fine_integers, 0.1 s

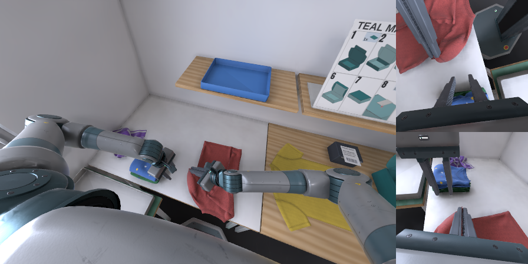R 402 141 888, 24 70 -67, 95 -32 1, 4. L 356 244 877, 11 -11 -99, -98 18 -13, 40. Base. Head 18 52. Camera 126 25 1595, 58 19 -79, 31 -95 0
40236,14139,88827,-20318,-14662,-9122,400,35646,24389,87654,-19900,23998,-2370,4016,0,0,0,3151,9093

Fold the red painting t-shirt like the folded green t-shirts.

40200,13974,88837,-20271,-14588,-9121,578,35680,24360,87656,-20172,23882,-2329,3962,0,-1,1,3152,9091
